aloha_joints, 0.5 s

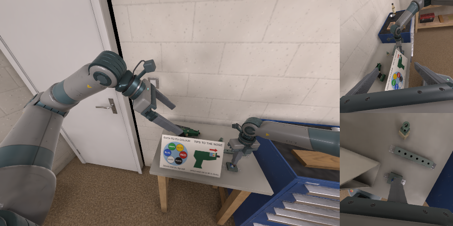R joints 91 38 -107 98 -92 74 40, 618 -210 50, 0 0 -100, 35 -94 0, 0. L joints 89 53 -53 137 -86 76 20, 481 114 385, 38 -59 -71, -90 -42 -13, 128. Torso joints 740. Base. Camera 139 27 636, 80 25 -55, 30 -96 0
[1.553, 0.923, -0.931, 2.393, -1.498, 1.324, 0.349, 1.00, 1.591, 0.657, -1.862, 1.717, -1.601, 1.292, 0.700, 0.00, 0.740, 0.000, 0.000, 0.000]

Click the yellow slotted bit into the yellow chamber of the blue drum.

[1.498, 0.795, -1.124, 2.368, -1.411, 0.893, 0.111, 1.00, 1.583, 0.658, -1.865, 1.715, -1.605, 1.284, 0.698, 0.00, 0.738, 0.000, 0.000, 0.000]
